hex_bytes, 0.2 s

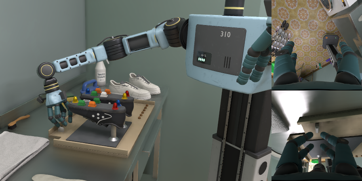R -281 456 1051, 32 94 -12, 36 0 93, 17, tips 19 -16 131, 19 17 131, -19 17 131, -19 -16 131. L 234 101 398, 0 100 0, -58 0 82, 112, tips 19 66 131, 19 -66 131, -19 -66 131, -19 66 131. Base. Camera 1413, 1 28 96, 100 -3 0

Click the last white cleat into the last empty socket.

81F80B85F800800800D87800800800800800800800800800800800800800800800800800800000800800800800800800800800800800800800800800800
